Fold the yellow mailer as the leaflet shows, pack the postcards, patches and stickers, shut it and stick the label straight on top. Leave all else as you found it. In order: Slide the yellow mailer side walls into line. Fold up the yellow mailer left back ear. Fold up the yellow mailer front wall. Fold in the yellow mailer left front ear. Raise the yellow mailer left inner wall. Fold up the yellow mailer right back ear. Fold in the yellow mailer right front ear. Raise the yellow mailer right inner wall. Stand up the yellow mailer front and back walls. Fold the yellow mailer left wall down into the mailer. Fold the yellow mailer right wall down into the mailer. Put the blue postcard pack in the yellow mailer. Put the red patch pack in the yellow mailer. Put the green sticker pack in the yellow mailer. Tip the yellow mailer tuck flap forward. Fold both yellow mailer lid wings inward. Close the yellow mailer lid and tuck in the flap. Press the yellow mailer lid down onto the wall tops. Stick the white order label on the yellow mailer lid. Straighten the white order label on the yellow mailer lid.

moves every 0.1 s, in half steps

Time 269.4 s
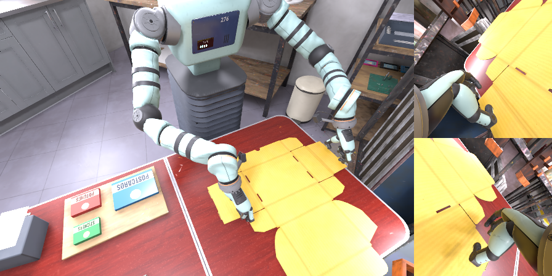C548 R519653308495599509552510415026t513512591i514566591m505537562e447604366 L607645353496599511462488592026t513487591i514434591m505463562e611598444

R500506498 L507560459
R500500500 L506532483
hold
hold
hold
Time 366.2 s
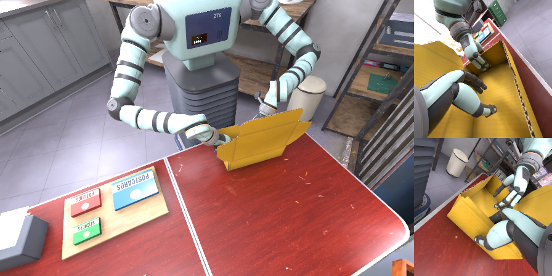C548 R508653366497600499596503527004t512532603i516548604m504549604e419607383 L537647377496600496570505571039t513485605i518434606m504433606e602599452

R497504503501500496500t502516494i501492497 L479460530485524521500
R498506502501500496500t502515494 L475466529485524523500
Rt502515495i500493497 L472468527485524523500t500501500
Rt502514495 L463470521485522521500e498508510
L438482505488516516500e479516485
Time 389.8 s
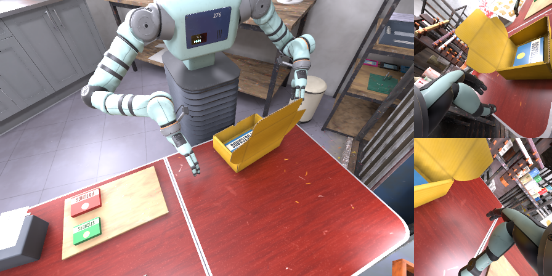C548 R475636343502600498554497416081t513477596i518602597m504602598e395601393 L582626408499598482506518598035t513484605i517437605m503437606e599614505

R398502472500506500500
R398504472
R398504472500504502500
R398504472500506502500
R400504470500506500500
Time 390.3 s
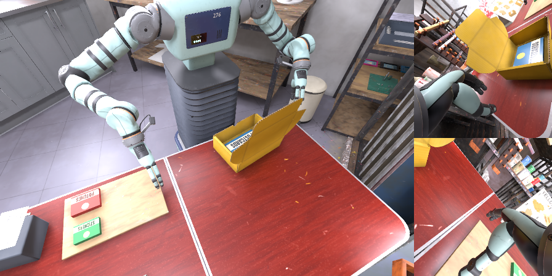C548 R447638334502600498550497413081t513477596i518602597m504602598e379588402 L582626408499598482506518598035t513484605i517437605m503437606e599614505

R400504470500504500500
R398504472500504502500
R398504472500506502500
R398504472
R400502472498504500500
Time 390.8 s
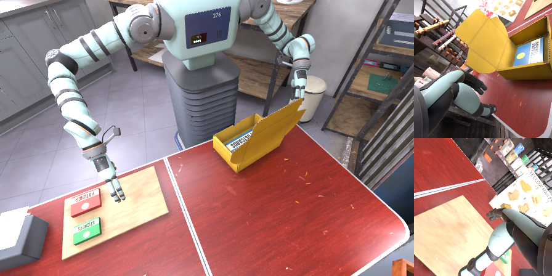C548 R422640326502600498547498412081t513477596i518602597m504602598e372577408 L582626408499598482506518598035t513484605i517437605m503437606e599614505

R398502472498506502500
R398502472500506502500
R403504473
R411504475500504502500
R434500484
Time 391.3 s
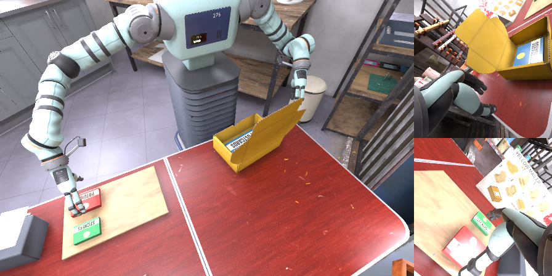C548 R395641317502600498543497410081t513477596i518602597m504602598e373579408 L582626408499598482506518598035t513484605i517437605m503437606e599614505

R470498496
hold
hold
hold
R502496500500500500500
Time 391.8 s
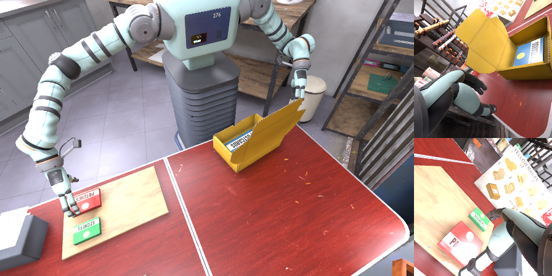C548 R391641316501600498543497410081t513477596i518602597m504602598e373580408 L582626408499598482506518598035t513484605i517437605m503437606e599614505

R499508504t500505503i500493504m500495504
R497526512500502500500t500511507i500488508m500489507
R497538514500504500500t500511507i500487507m500488507
R498536510i500494503m500494503
R499532506t500506502i500496502m500495502
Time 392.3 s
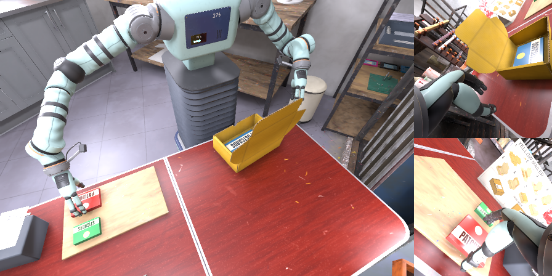C548 R390650318501600498541497409081t512488603i518590604m504591604e374584409 L582626408499598482506518598035t513484605i517437605m503437606e599614505

R502528502t500507503m500499500
R502520502t500502501i500500501m500498501
R502508502t500502500i500499500
Rt500509502i499493502m500495501
Rt500499500i499500500m500499500
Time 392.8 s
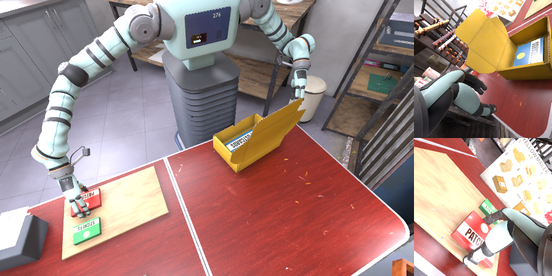C548 R390654318501600498541497409081t512493604i518585606m504588606e376588409 L582626408499598482506518598035t513484605i517437605m503437606e599614505

Ri500503499
R500496502t500495499
hold
R502494502
hold
hold
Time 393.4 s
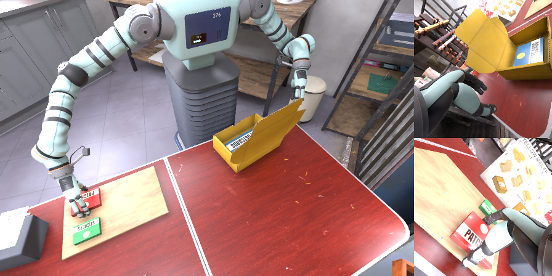C548 R390654318501600498541497409081t512491604i518586605m504588605e375588409 L582626408499598482506518598035t513484605i517437605m503437606e599614505

hold
Rt500503501i500496500m500495500
Ri500496500
Ri500497500m500495500
Rt500506500i500501499m500495500
Ri500507498m500495500
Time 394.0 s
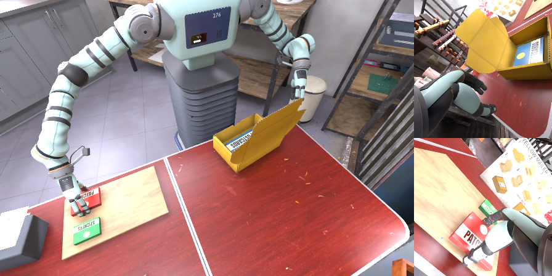C548 R390654318501600498541497409073t512495605i517580607m504581605e375588409 L582626408499598482506518598035t513484605i517437605m503437606e599614505

Rt500499500m500495500
Rt500497500m500495500
Rm500495500
Rm500495500
Rt500503501i500501500m499500500
Rt500510502i500497501m500498500
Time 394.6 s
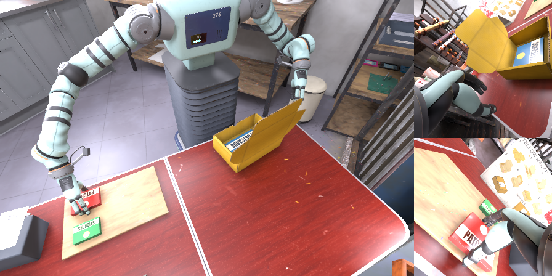C548 R390654318501600498541497409075t512493604i517585606m504575605e375588409 L582626408499598482506518598035t513484605i517437605m503437606e599614505

Rt501517503i500492502m500496500
Rt500517502i500491502m500494499
Rm500492499
Rt499512501i500495501m500490499
Ri500495501
R503476505
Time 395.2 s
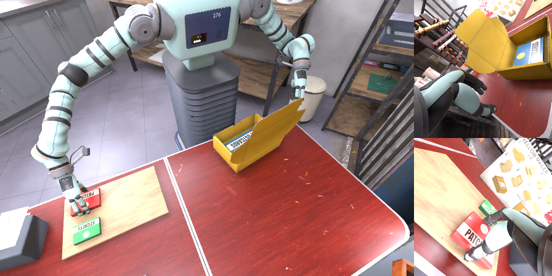C548 R390654318501600498541497409066t513499606i517580607m503577605e375588409 L582626408499598482506518598035t513484605i517437605m503437606e599614505

R509438508
R517416514
R528418520
R527442518 L502498502
R514472509
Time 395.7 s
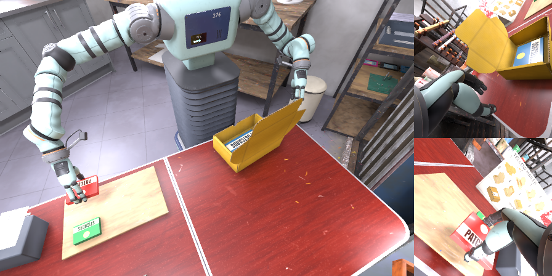C548 R395637321501600497541497409067t513499606i517579607m503577605e370573412 L582626408499598482506518598035t513484605i517437605m503437606e599614505

hold
R500496502
hold
R525494509
R568494519500496500500
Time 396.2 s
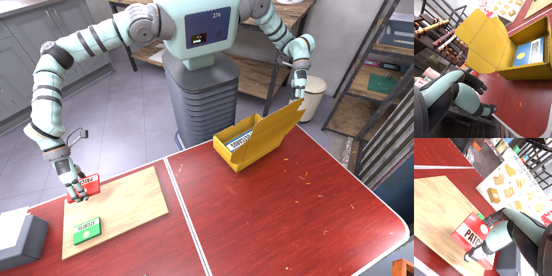C548 R398637322501600498541497409067t513499606i517579607m503577605e369571412 L582626408499598482506518598035t513484605i517437605m503437606e599614505

R595494526500494500500
R602492528500494500500e504494489
R604490528e507512487
R604492530500496498500
R602494530500494498500
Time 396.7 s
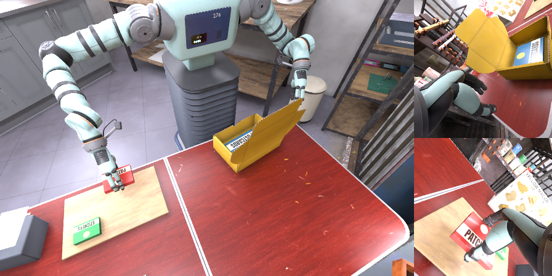C548 R425636330501600498545498411066t513499606i517579607m503577605e371571408 L582626408499598483506517598035t513484605i517437605m503437606e600614504

R602492528500494498500t498512501m501491499
R604492528500494500500
R604492528500494500500
R604492528500494498500
R602494528500494498500
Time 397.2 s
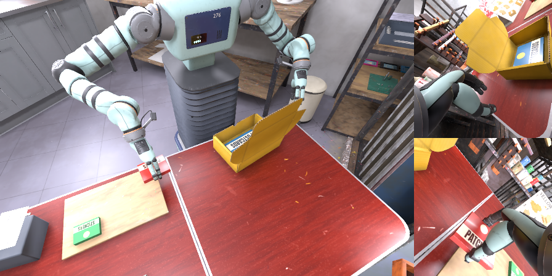C548 R453635338501600498550498413067t511499605i518579607m504577605e379584400 L582626408499598482506518598035t513484605i517437605m503437606e600614504

R602494528500494498500
R602492528500494500500t501512502e563560462
R602492530500494500500
R600494530
R599494534500496498500
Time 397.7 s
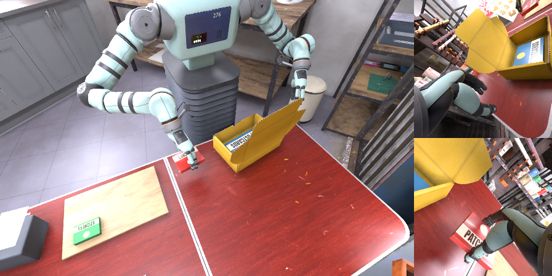C548 R481634346501600498554498416067t512498605i518579607m504577605e397599390 L582626408499598482506518598035t513484605i517437605m503437606e599614505

R598494537
R597496545498496500500
R593496553
R590498556
R588498558
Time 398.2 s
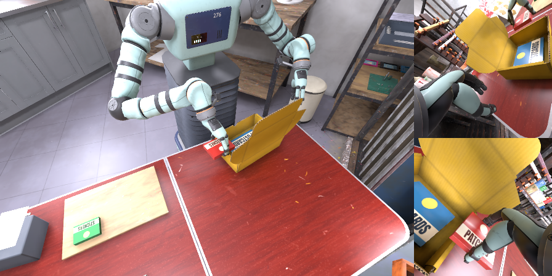C548 R507634359501600497556497417067t512498606i518579607m504577605e421609385 L583626408499598482506518598035t513484605i517437605m503437606e599614505

R588498558
R588498558
R588498558
R588498558e595510514
R580508554500500498500e583504516
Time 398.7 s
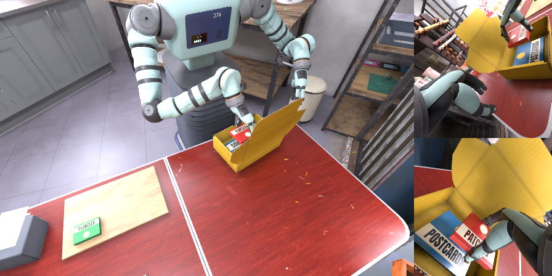C548 R532634376501600497556497417067t512498606i518579607m504577605e448616388 L583626408499598482506518598035t513484605i517437605m503437606e599614505

R568526545e564504518
R544544532e534504513
R517560514t501512502i499497501m500492500
R500562502
R494550499
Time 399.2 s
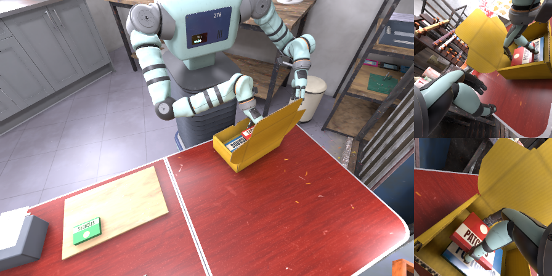C548 R543648383501600497556497417068t512497605i517579607m504577606e456617392 L583626408499598482506518598035t513484605i517437605m503437606e599614505

R496532499
hold
hold
hold
hold
hold
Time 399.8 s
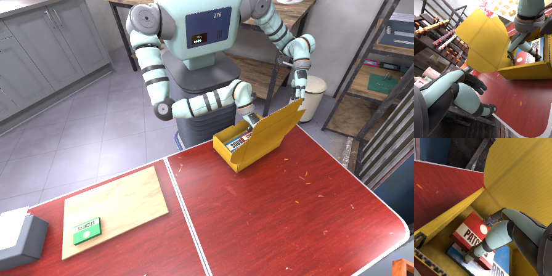C548 R543652383502600498556497417068t513497605i517579607m504576606e455618393 L583626408499598482506518598035t513484605i517437605m503437606e599614505

R496498501
hold
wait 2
Rt499506501i500498500m500496500
Rt499500500i500501500m500499500
R498472500t500499500m500501500
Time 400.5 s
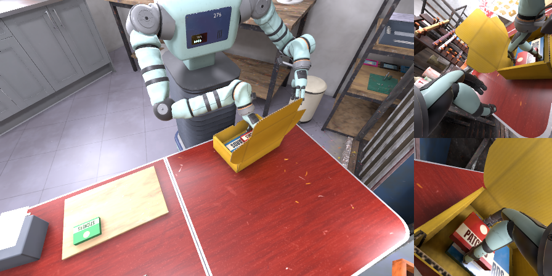C548 R542652383502600498556497417069t512496605i517579607m504576606e454618393 L583626408499598482506518598035t513484605i517437605m503437606e599614505

R498430500e512490490
R485414493e507486487
R461424479e483490484
R438448464t500502500m500499500e455492480
R420476452e429490479
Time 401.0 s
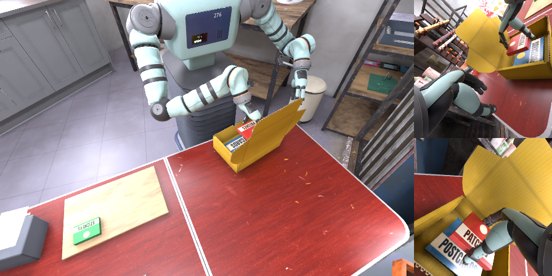C548 R537636379502600498556497417071t513495605i517580607m504578606e450616389 L583626408499598482506518598035t513484605i517437605m503437606e599614505

R411492446e412486479
R409496446e410482483
R409496446t500501500e409478487
R409496446m500498500e409472493
R411496446t500502500
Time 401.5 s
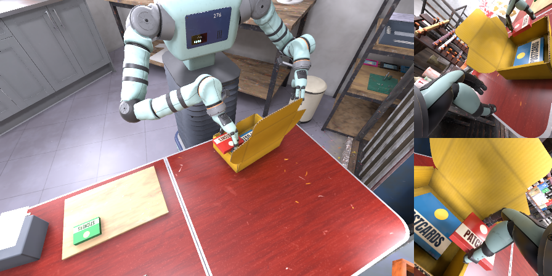C548 R511634362502600498556497417070t513496605i517580607m503578606e425611385 L583626408499598482506518598035t513484605i517437605m503437606e599614505

R411496446
R411496446500502502500t500502499
R411498446499502504500t500502499
R411500448497502505500t500504500
R411502448497504505500
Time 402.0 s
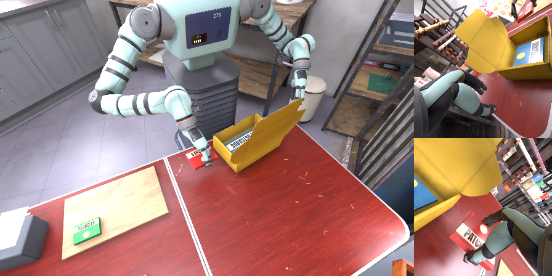C548 R487634346500600497555497417069t513497604i517580607m503577606e403601387 L582626408499598482506518598035t513484605i517437605m503437606e599614505

R410504450496504507500
R410504450496504507500
R412504451494504507500i500499500
R412506451494506507500t500504500
R410506450496506509500
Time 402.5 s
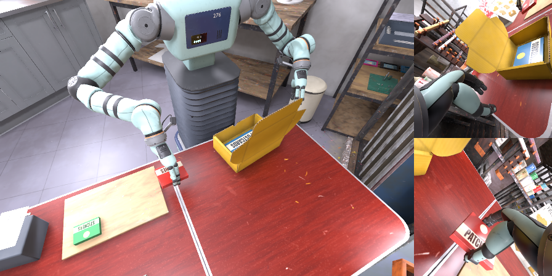C548 R463636331494600493552497414068t513498604i517580607m503578606e389591392 L582626408499598482506518598035t513484605i517437605m503437606e599614505

R410504450496504509500
R412504451494504507500
R410504450494506507500
R410504452496506509500m501496499
R412504451496504509500
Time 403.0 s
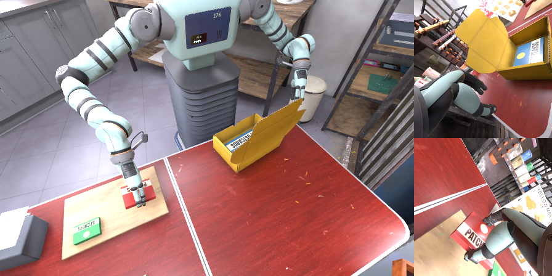C548 R438639316486598490548498412067t513499604i517580607m504578606e383583394 L582626408499598482506518598035t513484605i517437605m503437606e599614505

R412504451494504507500t499502500i500498500
R412504451494506507500m500496500
R412502451494506509500
R412502451494504509500i500498500
R416504453496504507500i500496500
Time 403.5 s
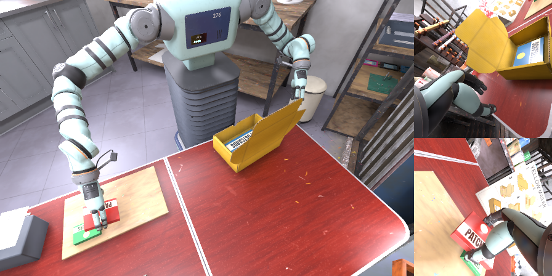C548 R414640301479597487545497411067t513499604i517579606m504578605e384581393 L582626408499598482506518598035t513484605i517437605m503437606e599614505

R423504457496504507500i500494501m500495501
R445502470496504507500i500491501
R476500489497502503500i499490501
Ri499489501
Ri499489501
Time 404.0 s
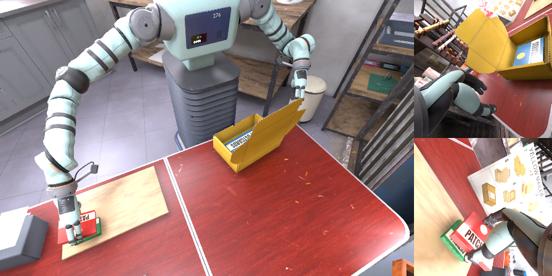C548 R402642294475596485543497410066t513497604i517575607m504576606e387583390 L582626408499598482506518598035t513484605i517437605m503437606e599614505

Ri500488501m499498500
hold
Ri500490500
Rm500499499
R502494502
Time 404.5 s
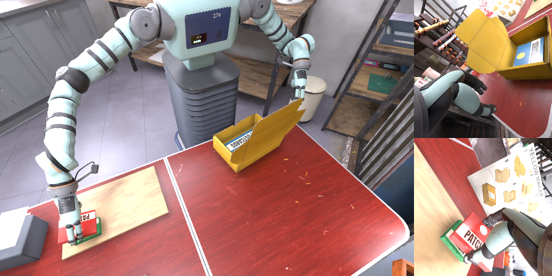C548 R402642294475596485543497410065t513496604i517574607m503575606e387583390 L582626408499598482506518598035t513484605i517437605m503437606e599614505

R503494503i500489500m500500499
R503494503i500489501
Rm500501500
hold
Ri500490500
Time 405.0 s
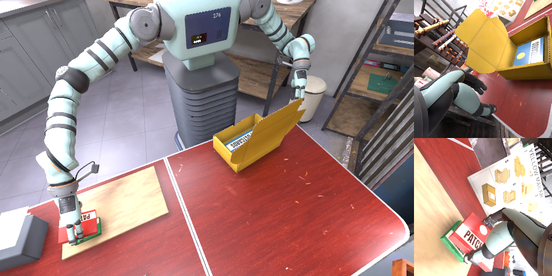C548 R402642294475596485543497410066t513496604i517574608m503576605e387583390 L582626408499598482506518598035t513484605i517437605m503437606e599614505

Rm500501500
hold
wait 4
Ri499490500
hold
hold
